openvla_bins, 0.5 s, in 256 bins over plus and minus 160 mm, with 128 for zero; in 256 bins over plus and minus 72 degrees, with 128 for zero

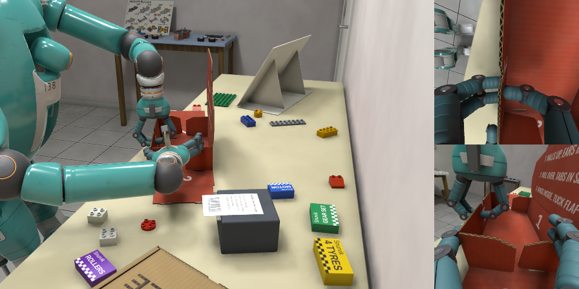R -115 2 1051, -4 -28 96, 98 -19 -2, 125, tips 0 -71 145, 12 70 147, -12 71 146. L -171 4 1129, 2 92 39, 100 -5 6, 0, tips 0 3 125, 12 -13 129, -12 -13 129. Base. Camera 498, 1 -92 -40

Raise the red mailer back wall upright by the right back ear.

131 125 127 128 128 128 169 128 147 132 128 115 132 128 115 132 127 90 118 128 131 129 59 128 146 132 128 114 129 128 114 129 128 128 128
